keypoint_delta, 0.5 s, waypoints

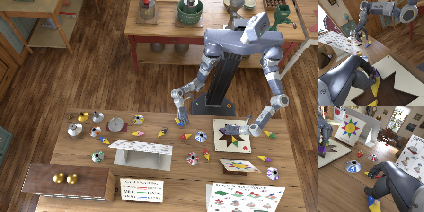R 203 1579 757, 32 93 -16, 5 -19 -98, 33, tips 15 23 124, 23 71 125, 7 70 125, -10 41 66, -22 39 60. L 504 1595 685, -14 96 22, 97 18 -16, 6, tips 16 -35 124, 24 -53 125, 6 -57 125, -10 -43 56, -22 -42 51. Base. Camera 1664, -1 87 49, 100 1 0

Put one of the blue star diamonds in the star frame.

R442522523504499496501501505t500500500i500500500m500501500r500500499l500501499 L499500500494499501505501499t499493498i499502499m500505498r500500500l500500500 B500500500
